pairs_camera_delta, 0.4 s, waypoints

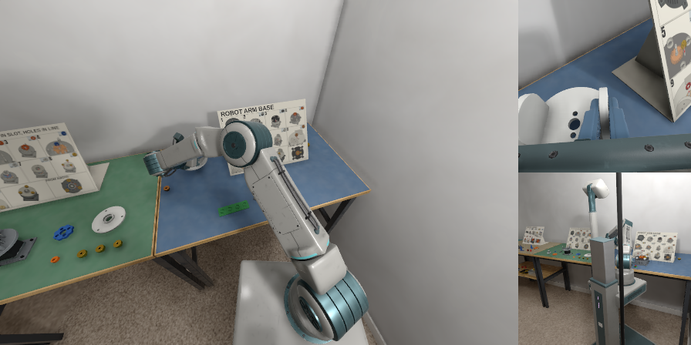R -269 -81 776, 28 -23 93, 94 25 -22, 10. Base. Head 2 48. Camera 643, 0 -67 -74

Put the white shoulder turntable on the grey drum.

position x=+71 y=+27 z=-75 rotation rx=+0.5 ry=+10.0 rz=+10.5 grip=-10 | base forward=+0 left=+0 turn_left=+0.0 | head pan=+0.0 tilt=-0.2
